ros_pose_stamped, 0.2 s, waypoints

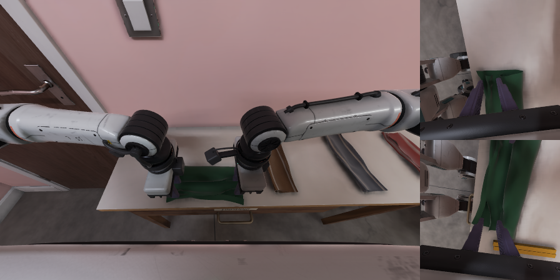R 304 -87 840, 0 0 -100, 100 2 0, 32. L 296 107 838, 0 0 -100, 100 2 0, 33. Base. Head 0 52. Camera 145 0 1274, 61 0 -79, 0 -100 0
right_pose: {position: {x: 0.3044, y: -0.0871, z: 0.8401}, orientation: {x: -0.700, y: -0.714, z: 0.001, w: 0.001}}
right_gripper: {position: 0.0321}
left_pose: {position: {x: 0.2964, y: 0.1074, z: 0.8381}, orientation: {x: -0.701, y: -0.714, z: 0.002, w: 0.001}}
left_gripper: {position: 0.0333}
base: {forward: 0.0000, left: 0.0000, turn_left: 0.000}
head: {pan: 0.000, tilt: 0.909}

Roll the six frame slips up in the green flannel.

right_pose: {position: {x: 0.3044, y: -0.0881, z: 0.8301}, orientation: {x: -0.700, y: -0.714, z: 0.001, w: 0.002}}
right_gripper: {position: 0.0261}
left_pose: {position: {x: 0.2944, y: 0.1084, z: 0.8291}, orientation: {x: -0.701, y: -0.714, z: 0.002, w: 0.001}}
left_gripper: {position: 0.0273}
base: {forward: -0.0001, left: 0.0000, turn_left: 0.000}
